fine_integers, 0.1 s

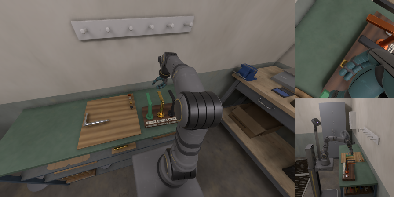R 496 -46 266, 32 62 -71, -6 -74 -67, 30, tips 13 18 104, 17 60 105, 4 61 105. Base. Camera 16 138 688, 65 -18 -73, -26 -97 0
49557,-4608,26592,-23883,2254,-3693,2985,1281,1808,10407,1717,6036,10541,394,6071,10509,0,0,0

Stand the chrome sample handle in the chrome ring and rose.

51307,-342,27307,-24688,2114,-3917,2972,1278,1763,10395,1720,6031,10543,396,6063,10510,0,-7,1
